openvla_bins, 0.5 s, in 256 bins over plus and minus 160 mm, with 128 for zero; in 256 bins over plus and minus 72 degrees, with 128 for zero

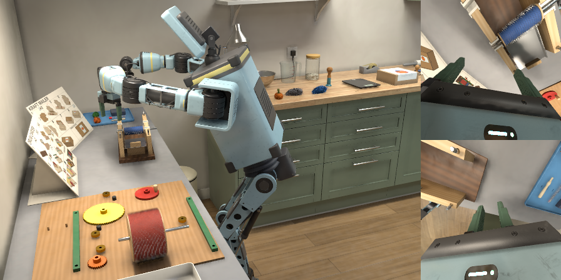R -450 -224 2343, 3 93 36, -73 -22 64, 29. L -480 -116 2016, 3 93 36, 79 20 -58, 110. Base. Camera 1620, -4 -93 -36

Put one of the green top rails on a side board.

128 128 128 128 128 128 68 128 128 128 128 132 129 255 128 128 128
